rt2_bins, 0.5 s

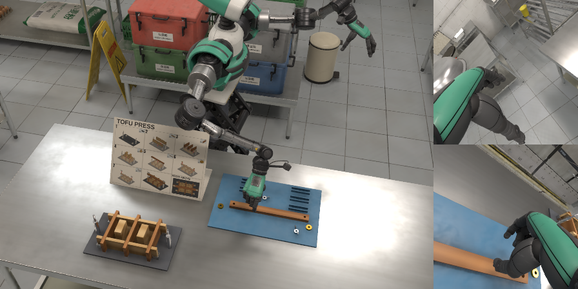R 354 -545 881, 3 0 -100, -4 -100 0, 27, tips 15 18 124, 15 75 125, 6 44 74, -10 40 66, -22 39 59. L 574 90 1275, 0 0 -100, -100 0 0, 96, tips 15 12 123, 21 -106 124, 4 -106 125, -13 -107 122, -28 -104 102. Base. Camera 612 -1699 2330, -25 68 -69, 93 36 1

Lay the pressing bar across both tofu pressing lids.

0 158 152 105 129 133 157 181 128 128 128 128 129 128 128 128 128 128 128 128 128 128 128 128 128 128 128 128 128 0 128 128 128 128 128 128 128 128 128 128 128 128 128 128 128 128 128 128
